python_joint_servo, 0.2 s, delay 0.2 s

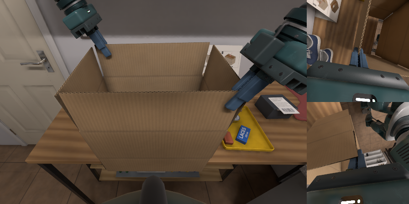R joints 116 62 -83 125 129 -85 -21, 315 -152 366, -3 42 -91, -100 1 4, 3. L joints 118 35 -104 71 131 -83 -55, 542 144 371, 1 -43 -90, -100 1 -1, 3. Torso joints 482. Base. Head 0 42. Camera 114 0 547, 74 0 -67, 0 -100 0
right.servo_j([2.020, 1.087, -1.450, 2.176, 2.248, -1.476, -0.358])
right.gripper.move(0.003)
left.servo_j([2.053, 0.604, -1.823, 1.244, 2.288, -1.456, -0.958])
left.gripper.move(0.003)
torso.move(0.482)
base.move(0.000, 0.000, 0.000)
head.move(0.000, 0.734)

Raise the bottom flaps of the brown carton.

right.servo_j([2.016, 1.095, -1.446, 2.179, 2.262, -1.467, -0.362])
right.gripper.move(0.000)
left.servo_j([2.052, 0.625, -1.816, 1.264, 2.293, -1.437, -0.955])
left.gripper.move(0.000)
base.move(0.075, -0.047, -0.004)
